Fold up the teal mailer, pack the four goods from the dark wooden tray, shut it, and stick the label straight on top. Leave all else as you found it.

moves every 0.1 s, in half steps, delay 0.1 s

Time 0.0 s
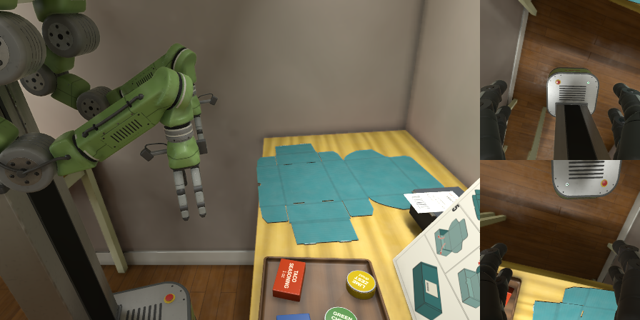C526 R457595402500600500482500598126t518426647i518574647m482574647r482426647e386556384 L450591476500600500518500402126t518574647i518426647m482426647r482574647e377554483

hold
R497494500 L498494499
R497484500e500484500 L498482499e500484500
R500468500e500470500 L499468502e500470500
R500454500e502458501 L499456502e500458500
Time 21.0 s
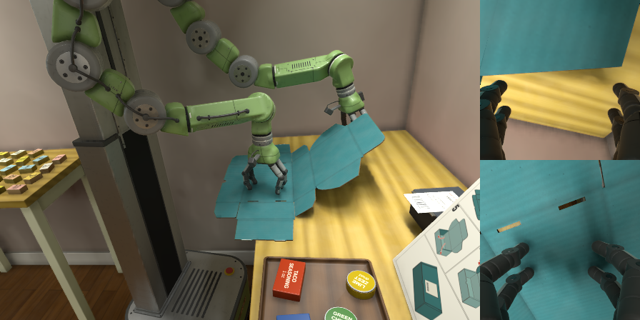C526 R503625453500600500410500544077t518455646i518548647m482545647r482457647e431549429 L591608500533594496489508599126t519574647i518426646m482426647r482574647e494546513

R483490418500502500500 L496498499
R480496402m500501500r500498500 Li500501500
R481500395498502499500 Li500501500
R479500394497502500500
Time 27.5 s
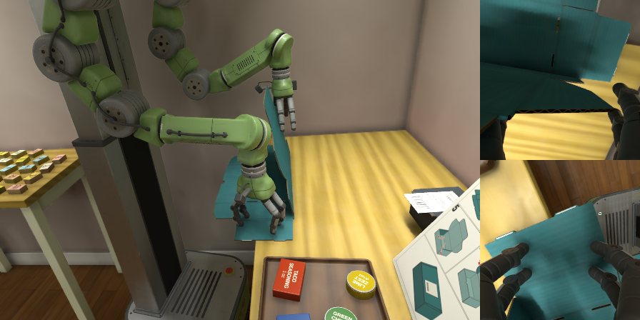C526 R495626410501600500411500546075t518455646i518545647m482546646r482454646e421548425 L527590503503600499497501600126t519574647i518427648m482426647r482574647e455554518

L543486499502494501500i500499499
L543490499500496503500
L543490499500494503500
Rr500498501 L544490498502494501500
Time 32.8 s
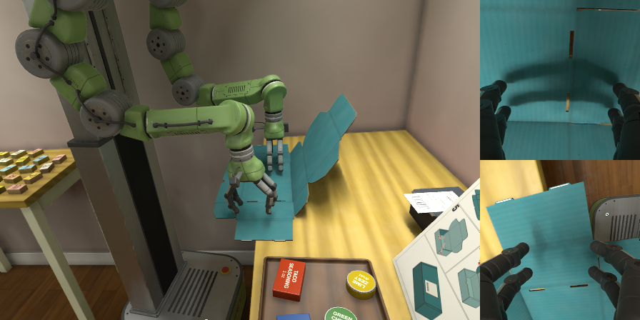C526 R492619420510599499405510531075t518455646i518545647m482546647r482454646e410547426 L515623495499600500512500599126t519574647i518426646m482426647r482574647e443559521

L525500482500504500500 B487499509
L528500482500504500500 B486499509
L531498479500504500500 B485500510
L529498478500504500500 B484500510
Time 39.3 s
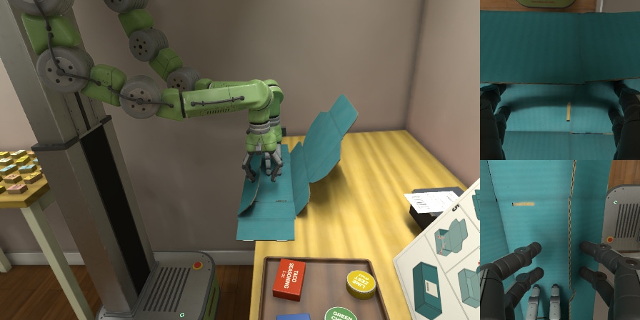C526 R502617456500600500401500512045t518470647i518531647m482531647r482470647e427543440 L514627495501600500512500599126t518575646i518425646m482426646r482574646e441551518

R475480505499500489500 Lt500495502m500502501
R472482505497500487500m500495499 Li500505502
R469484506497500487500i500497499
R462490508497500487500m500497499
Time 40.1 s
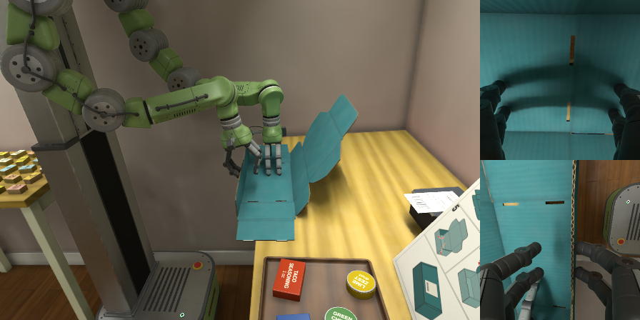C526 R488612458519598498403519512040t518470647i518526646m482526646r482470647e403547436 L514627495501600500512500599126t519575646i518425646m482426646r482574646e441551518

R462522505500500497500m500504501
R476514503e478498492
Re494496498
Li500506502
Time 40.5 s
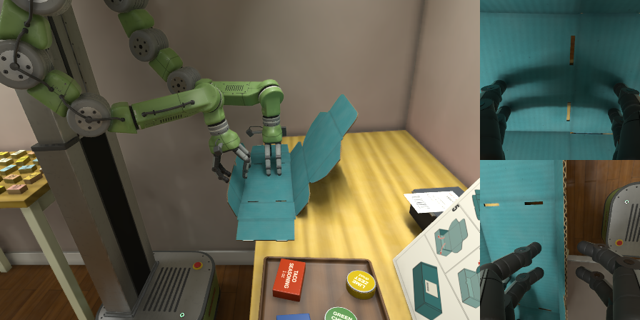C526 R480615459521598497403521512044t518470647i518530647m482529646r482470647e395548433 L514627495501600500512500599126t519574647i518425647m482426646r482574647e441551518

R502502501m500501500 Lr500495501
R500496500t500498500i500503500m500503500r500497500
R495468493500500503500t500492500i500508500m500508500r500492500
R494442482502500507500t500487500i500513500m500513500r500487500
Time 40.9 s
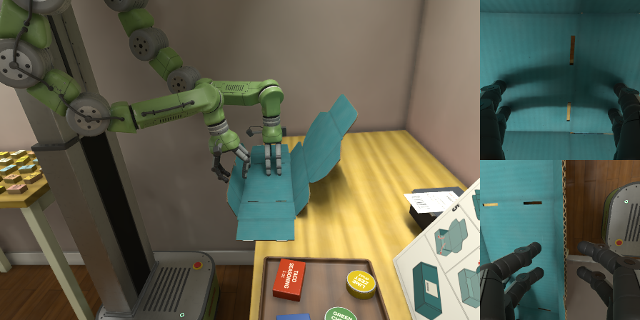C526 R480615459521598498403521512045t518470647i518530647m482530646r482470647e395548433 L514627495501600500512500599126t519574647i518425647m482426646r482574646e442551518

R507448454503502505500t500487500i500513500m500513500r500487500 Lt499494502
R523466426503506503500 Li500507502r500496502
R536480407504510501500
R544488401506510500500 Lt500493501
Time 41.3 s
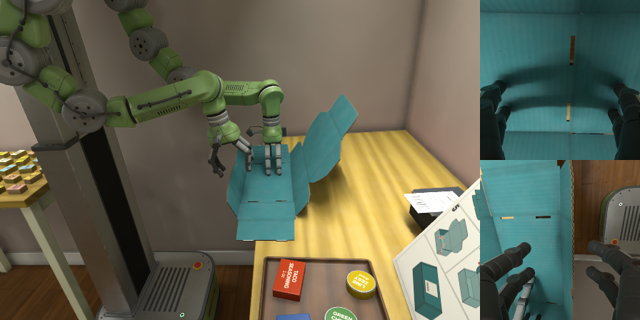C526 R481605449518598500403518514072t518456647i518543647m482544647r482456647e395545433 L514627495501600500512500599126t518574647i518425646m482426646r482574646e442551518

R549504405504510498500
R555520410503510497500 Lt500493502
R560534417502510494500 Li500507503
R563542422504508493500 Lt500493503r500495502
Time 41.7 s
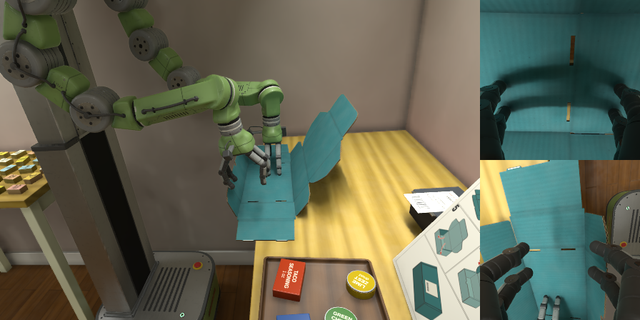C526 R492606429519598503404518522074t518455647i518545647m482545646r482455647e403545432 L514627495501600500512500599126t518574646i518425646m482426646r482574646e441551518

R565548426504506493500 Lm500503502
R565548435503504497500
R570546454503496503500 Li500508503
R569540477504490508500 Lt500493503
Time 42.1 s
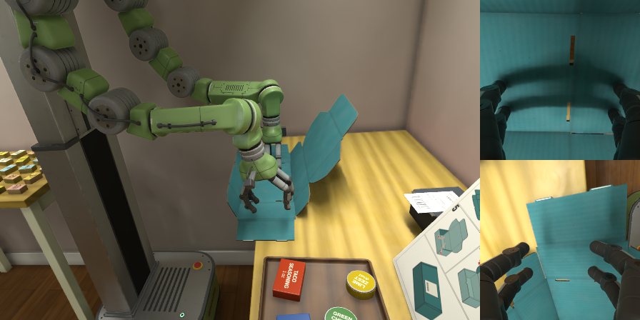C526 R506615413522597505406520527074t518455647i518545647m482545646r482455647e417546427 L514627495501600500512500599126t518574646i518425646m482426647r482574646e441551518

R551526511504490508500
R525510539503494505500 Lm500503501
R487490549500496494500
R458472553495496488500 Lt500492503
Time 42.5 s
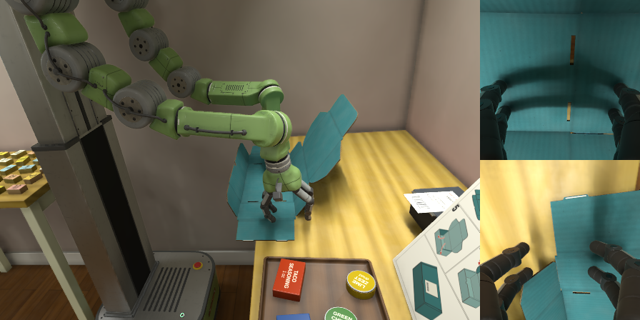C526 R516621413516598509403514522074t518455647i518545647m482545646r482454647e430544425 L514627495501600500512500599126t519575647i518426647m482426647r482574646e441551518

R446466561487492497500 Lr500494503
R455466569484488510500e467490530 Le498504499
R471484581487488518500
R486504585492492522500r500502500 L489524504m500502500
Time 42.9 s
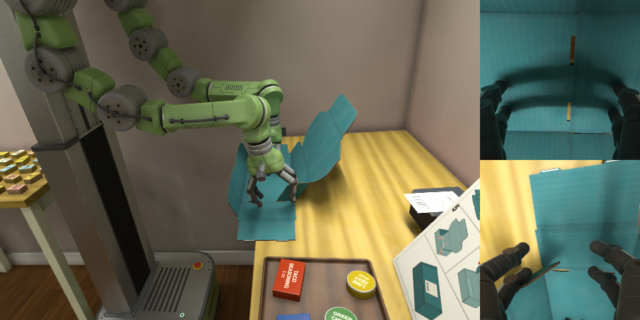C526 R507614424518598503403517516074t518455647i518545647m482545646r482453647e420545430 L514627495501600500512500599126t518574647i518426647m482426647r482574647e441551518

R504516579496494520500
R513518563498498514500
R503504518501504508500 Lt499492502r500494502
R488488471502508504500
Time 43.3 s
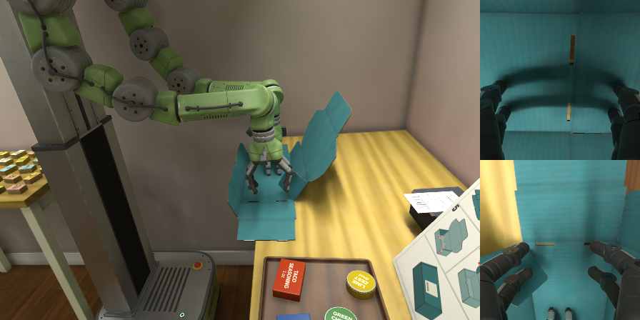C526 R506617440504600499401505512074t518455647i518545647m482545646r482455646e428542435 L514627495501600500512500599126t519574647i518426647m482426646r482574647e441551518

R482482441503510503500 Lm500502501
R484488426502512504500 Lr500495501
R479496417499514504500r500499500
R472502412500516503500
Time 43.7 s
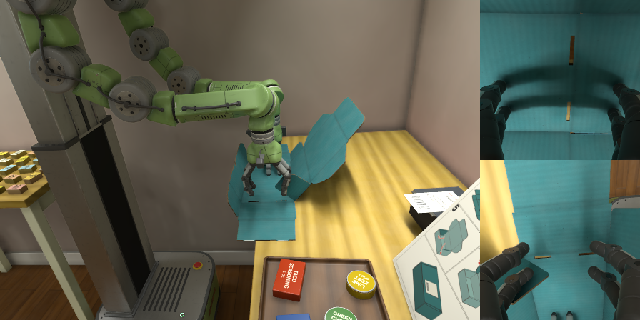C526 R503614430502600500402501519074t518455647i518545647m482545646r482456646e426541431 L514627495501600500512500599126t518574646i518426646m482426646r482574647e441551518

R465506411499516502500
R464506415499514502500 Lm500503502
R478504448499508502500
R494500482
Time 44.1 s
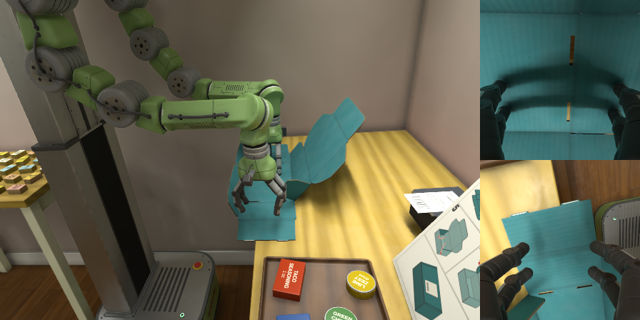C526 R496615411500600501405500530074t518455647i518545647m482545646r482455646e421543426 L514627495500600500512500599126t518574646i518426646m482426646r482574646e442551518

Li500508503
hold
Lr500495502
Lt500492503
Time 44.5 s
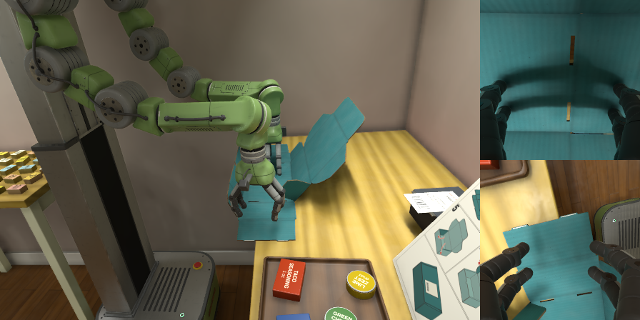C526 R495615408500600500405500531074t518455647i518545647m482545646r482455646e421542426 L514627495501600500512500599126t518574646i518426646m482426647r482574646e441551518

R502500501 Lm500503501
hold
R502500501
Li500508503
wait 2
R469512500500504500500
R438522503500506500500
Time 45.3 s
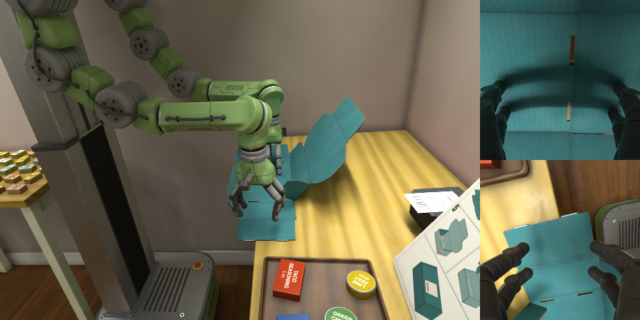C526 R496615408500600500405500531074t518455647i518545647m482545646r482455646e421542426 L514627495501600500512500599126t519574646i518426647m482426647r482574646e442551518

R431526510500506500500 Lr500495503
R446520520500506500500
R476512538
R507500548
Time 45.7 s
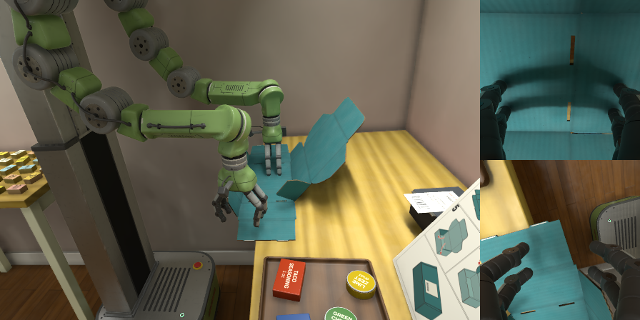C526 R483620410500600500406500535074t518455647i518545647m482545646r482455646e409546428 L514627495501600500512500599126t518574646i518426647m482426647r482574647e442551518

R537488539
R559480526 Lr500495501
R568478528500496500500
R564482538500492500500 Lt499492503m500503500
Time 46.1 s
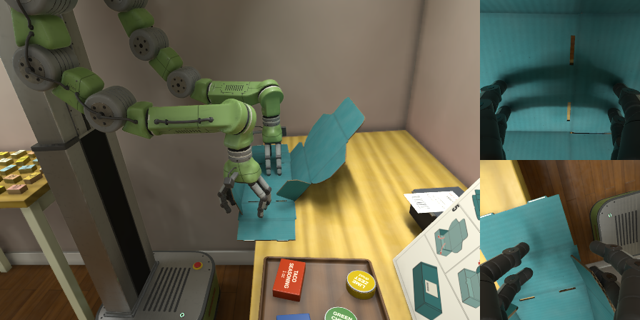C526 R491617419500600500406500535074t518455647i518545647m482545647r482455646e417544429 L514627495501600500512500599126t519574647i518426647m482426647r482574647e441551518

R553492552500484500500
R541502563501478498500 Li500509504
R526510569501474498500 Lm500502501
R513518568500474500500
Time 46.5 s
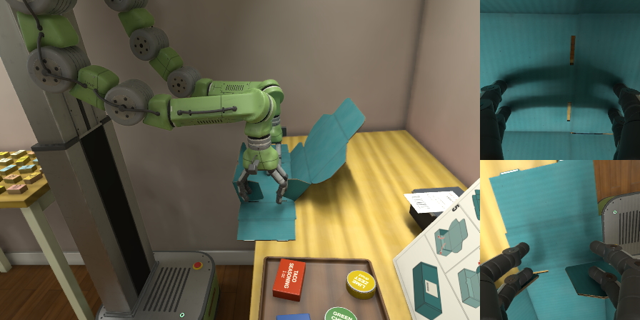C526 R502616430500600500402500522074t518455647i518545647m482546646r482455646e426543432 L514627495500600500512500599126t518574647i518426647m482426646r482574647e442551518

R507518563500482500500 Li500509503
R505516554500490500500
R500506516
R498498477501500498500
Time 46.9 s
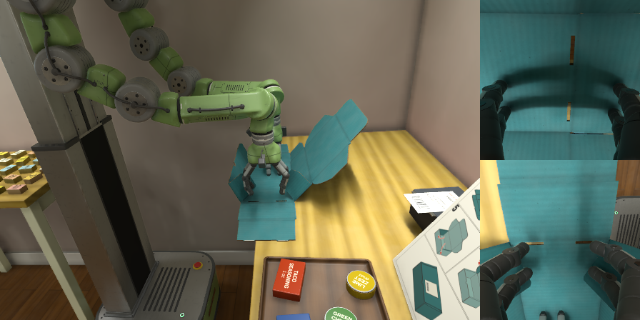C526 R503620442500600499401500511074t518455647i518545647m482545646r482454646e428543435 L514627495500600500512500599126t518574647i518426647m482426646r482574647e442551518

R495494456e492494485 Lt500493503m500502502e495506503
R494492448 Li500509503
R494492442
R495490444
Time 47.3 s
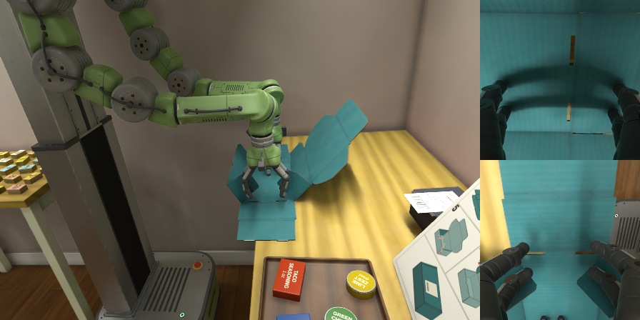C526 R502619434500600500401500511074t518455647i518545647m482545647r482455646e426542433 L514627495500600500512500599126t518574647i518426647m482426647r482574647e442551518

R496494465 Li500508502
R499498489 Lm500502500
hold
Lt500494502
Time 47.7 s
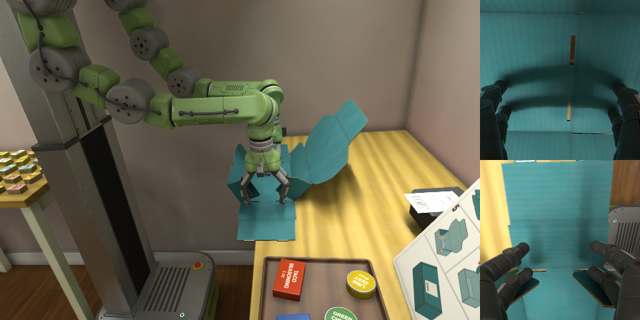C526 R501617426500600500401500511074t518455647i518545647m482545646r482455646e425542431 L514627495501600500512500599126t518574647i518426647m482426647r482574647e441551518

R495500496498502499500t500502500i500497500m500497500r500503500
R471504466496516486500t500505500i500495500m500495500r500505500 Lr500495502
R446508434492530472500m500495500r500505500 Li500508503
R430510418490536468500t500505500i500495500m500495500r500505500 Lt499494502
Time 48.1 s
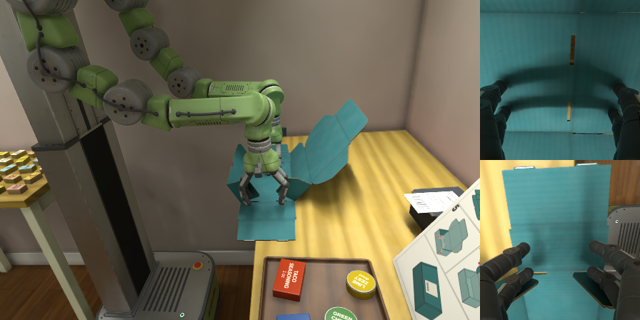C526 R499617423504600499401505515071t518456647i518543647m482543646r482457646e421543430 L514627495500600500512500599126t519574647i518426646m482426646r482574646e441551518

R430506415490534468500i500496500m500496500r500504500
R436510420492532472500t500509498i500486498m500486498r500514498
R446516428491526477500t500502500i500497500m500497500r500503500 Lt500495502
R463530451493514481500i500502500m500502500r500498500
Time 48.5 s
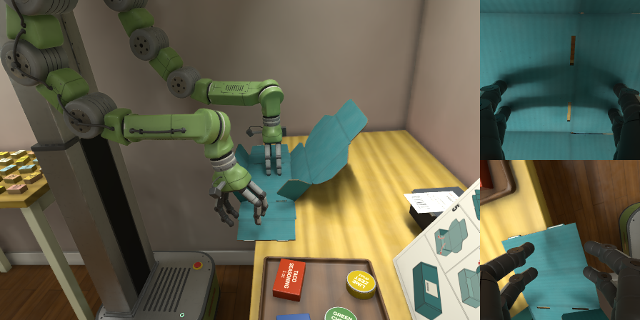C526 R485619405526596489412528538058t518462647i518536647m482536646r482464646e396549431 L514627495501600500512500599126t518574647i518426646m482426646r482574646e442551518

R484540476494504485500t500497501m500506501r500494501
R508540491495498488500 Li500507503
R524528497496496489500
R533506499498496490500
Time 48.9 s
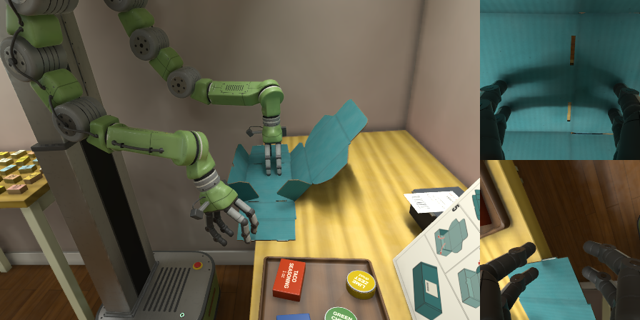C526 R482626398536592484418540541059t518463647i518537647m482537646r482463646e389551434 L514627495501600500512500599126t518574647i518426646m482426646r482574646e442551518

R531486500499498492500 Lt500495501i500507503
R523462504502500494500
R510440506505502497500
R505430512508506496500
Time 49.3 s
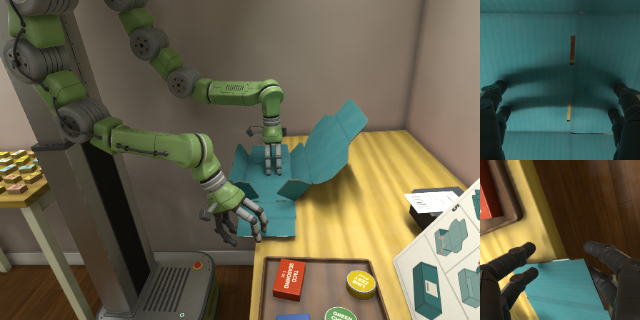C526 R488624398542589484420544540059t518463647i518538646m482540647r482462647e391551433 L514627495500600500512500599126t519574646i518426647m482426646r482574646e442551518

R505428519513508497500m500496500
R505430528514506499500m500495500
R508434538513504500500m500494500
R508440546510504503500m500493500
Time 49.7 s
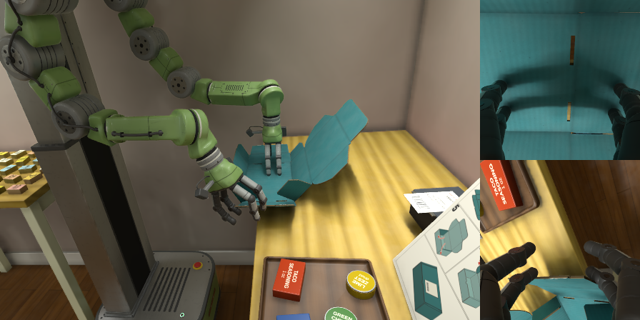C526 R488609402543590490422543547059t518462647i518538646m482542647r482462647e389549434 L514627495501600500512500599126t519574646i518426647m482426646r482574646e442551518

R510446553509502505500m500492500 Lt499495502
R511456562509502508500
R511464567508504509500m500493499
R512472570505506507500
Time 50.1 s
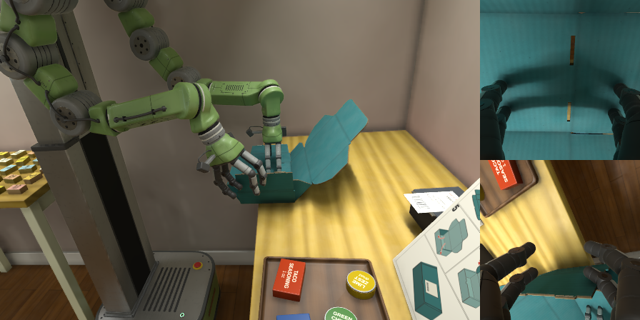C526 R489598413540591494422537551059t518462647i518538646m482539647r482462647e390546433 L514627495501600500512500599126t518574646i518426647m482426646r482574646e442551518

R511482574505506504500 Lt500495503r500494503
R509494576505504504500
R508502575503504505500m500497500 Lm500501501
R509506570503504505500 Lt500494502r500494502
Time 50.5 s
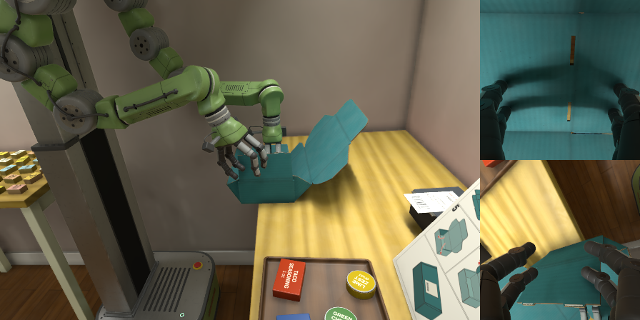C526 R491595428537593495423533554059t518462647i518538646m482535646r482462647e392546432 L514627495501600500512500599126t518574647i518426647m482426647r482574647e442551518

R511500562503506505500m500501500
R509478539506512508500 Lt500495501m500501501
R509452518509518511500m500504500 Li500507502
R509436502511524512500m500505501
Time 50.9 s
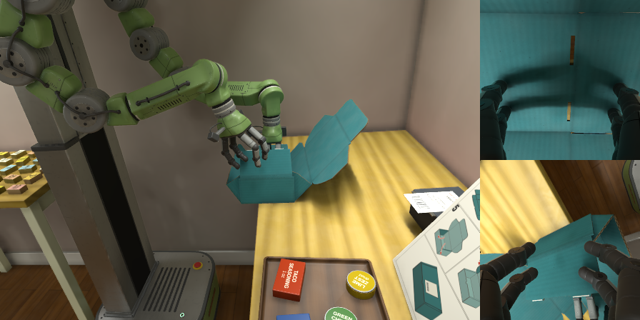C526 R493593440532595496425529559059t518462647i518538646m482532646r482462647e397545433 L514627495501600500512500599126t518574647i518426647m482426647r482574647e442551518

R508432496508524512500m500506501
R505456497505514509500m500505501 Lt499496502
R501484498502506504500m500502500
Lr500494501
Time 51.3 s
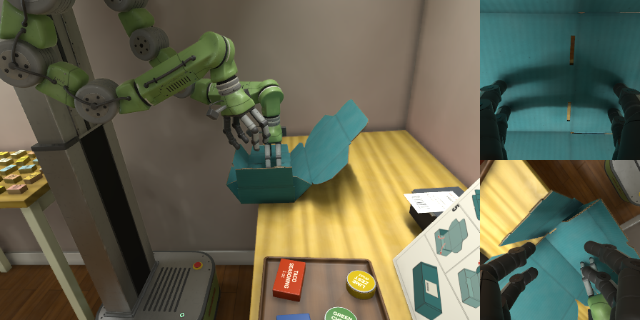C526 R494581440525597497432519571059t518462647i518538646m482538647r482462647e405541434 L514627495501600500512500599126t518574647i518426646m482426647r482574647e441551518

Lm500502500
hold
Lt500496501r500495502
R506508508503508503500t500496500i500504500m500503500r500496500 Lt500494501i500507501m500505500r500493501
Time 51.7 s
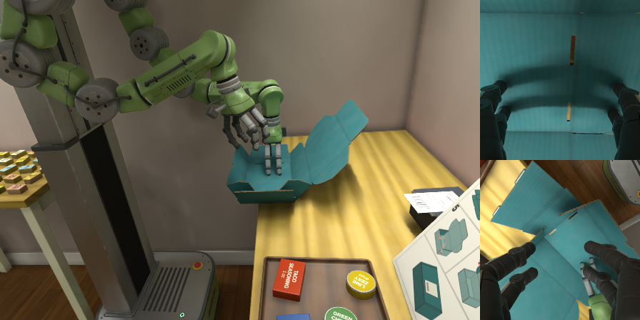C526 R494581440524597497433519572059t518462647i518538646m482538647r482462647e405540434 L514627495501600500512500599126t518574647i518426646m482426647r482573646e441551518

R525528529508534512500t500490500i500509500m500509500r500491500 L489522504t500490500i500511500m500510500r500489500
R540548549510556522500t500485500i500514500m500514500r500486500 L489516504t500487500i500513500m500513500r500487500
R543564554511562525500t500484500i500516500m500516500r500484500 L492504504t500486501i500515501m500515501r500485501
R536574551509560521500 L496492505500504500500t500486502i500517502m500516502r500484502
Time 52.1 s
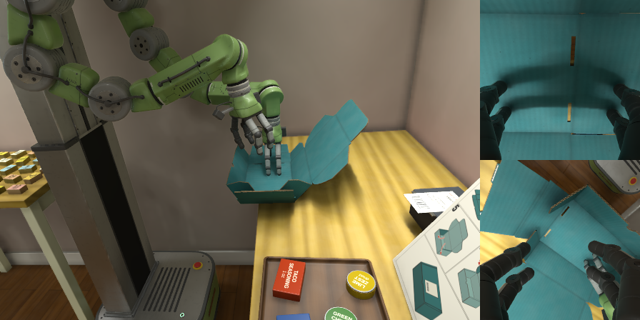C526 R500589447512599497455508589081t518451647i518548647m482548647r482452647e420540437 L513627495500600500512500599122t518570645i518431645m482431645r482567645e441552518

R525574542507554516500 L497478513500516497500t500490501i500516501m500516501r500484501
R515566531504548511500 L495468525500534494500t500494501i500514501m500514501r500486501
R509556518503544505500 L489468538501554493500t500496500i500506500m500511500r500495500
R504552508503538500500 L489472548502570491500t500495500i500506500m500505500r500495500
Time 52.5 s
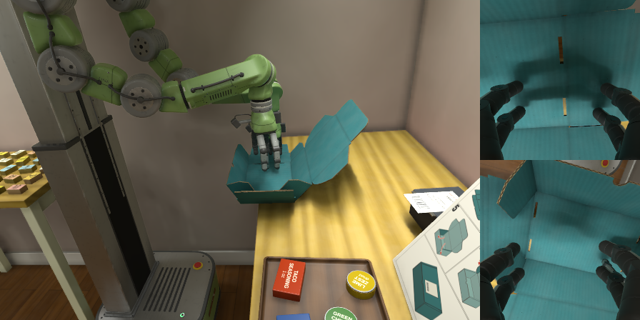C526 R505603455500600499488501599098t518443647i518557647m482556647r482443647e429541440 L514623498502600500525500597093t518557647i518448646m482448646r482551647e438553520

R502558504501526498500 L493472552505576488500t500493500i500504500m500504500r500497500
R503564503500516497500 L497472547505574488500t500491500m500502500
R503568500 L501476540506566490500t500494500i500512500m500513500r500488500
R498564499 L501480533506554492500t500501500i500501500m500501500r500499500
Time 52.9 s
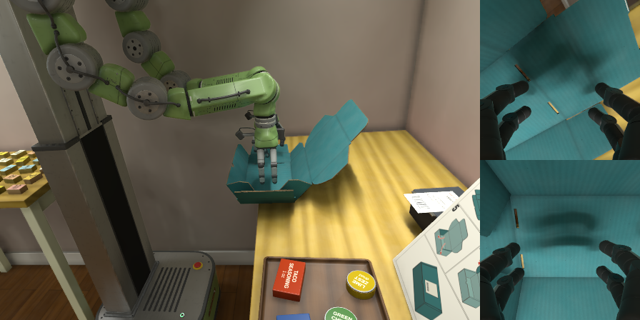C526 R506615457499600499510501600098t518443647i518557647m482557647r482443647e431544441 L512617508510599499570494571080t518550647i518454646m482454647r482546647e430555525

R494550498 L500488518504534495500t500498500
R491536498 L499494507503514497500
R490530499 Lm500497500
R487528500500500500500
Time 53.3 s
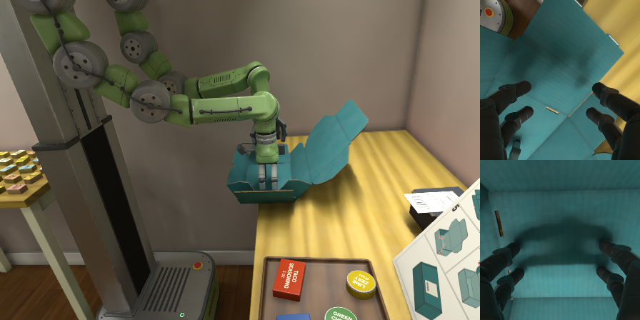C526 R506626457500600500510500599098t518443647i518557647m482556647r482443647e432546441 L513614513514599498587489549075t518547647i518456647m482456647r482544647e428555526

R487530500
Rt500501500m500502500
hold
Rt500502500i500502501m500503500r500502501
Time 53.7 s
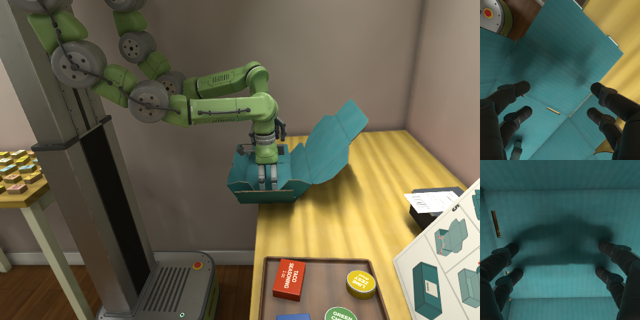C526 R506626457501600500510499599098t518442647i518556646m482555647r482442646e432546441 L512614513514599499587488549074t518545647i518455646m482455647r482545647e428555526

hold
Rt500503500i500503501
Rm500504500r500503501 L503500500
hold
Ri500503501m500504500
Rt500503501m500504500r500503502
Ri500503501
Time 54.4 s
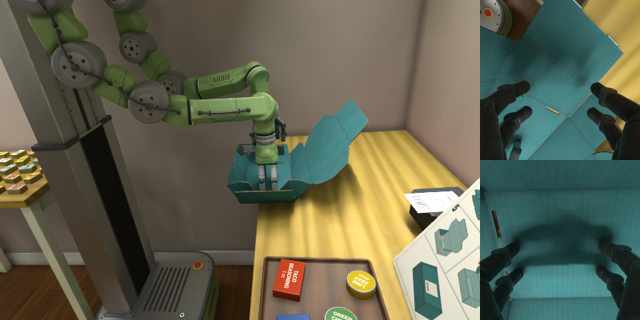C526 R506626457501600501510499599098t518443646i518556646m482556647r482442646e432546441 L513614513514599499587488549074t518545647i518455646m482455647r482545647e428555526

L503502500500502500500
Ri500504501m500500499 L513504516500518494500
Rm500498500 L527508539499542489500
Rr500504502 L540512549499554489500
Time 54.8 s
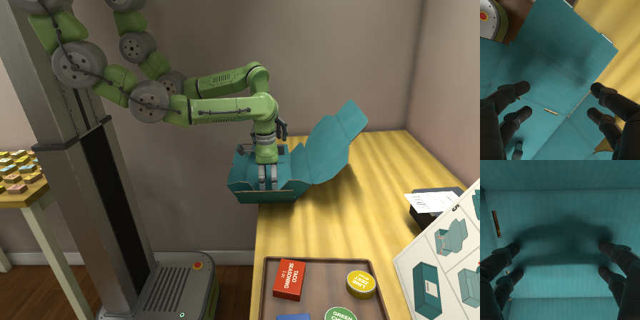C526 R506626457501600500510500599097t518443647i518556646m482559646r482442646e432546441 L514614515517599497591486540074t518545647i518455646m482455647r482545647e428555527

L548516548499554492500
Ri500505501m500499500 L557526535499544502500
L562538516500530513500
L549528489498518514500
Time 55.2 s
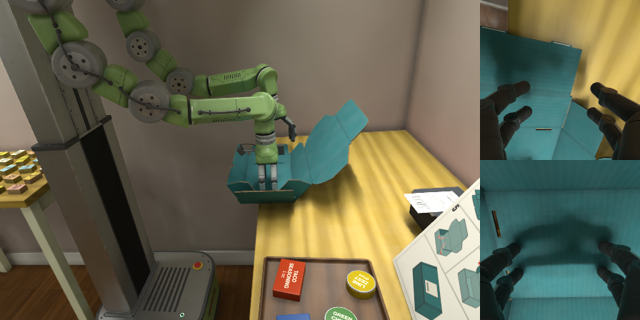C526 R506626457501600500510500599096t518444647i518556647m482557647r482442647e433546441 L525619524516598489599485506074t518545647i518455646m482455647r482545647e436553530

Rr500505501 L522514464498510509500
Ri500506500 L486494454498504496500
Ri500507500 L455474460500502482500
L441464458507504485500
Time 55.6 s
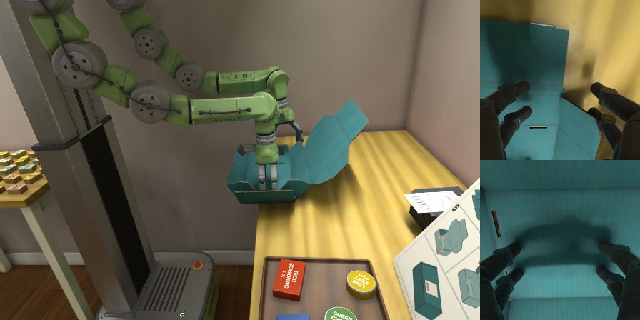C526 R506626457501600500510499599095t518444647i518556647m482557647r482442647e432546441 L527621517513598487599487499074t518545647i518455646m482455647r482546647e446549529

Rt500500499 L443462447516510500500
Ri500507500r500506501 L454474433518512513500
L467494425514510517500
Rt500499500i500508500 L481512424509506518500r500498500
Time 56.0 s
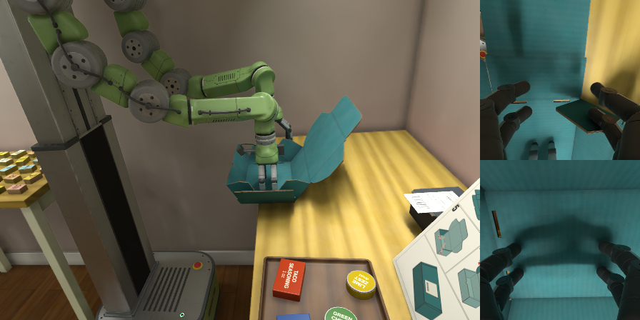C526 R506626457501600501510499599095t518445646i518556647m482557647r482442646e433546441 L516614505512599496599488491074t518545647i518455646m482455647r482547647e434553525

L495520431504502514500
L499510470502498510500
L498490522500492506500
Rt500499500r500505502 L499484560499488504500
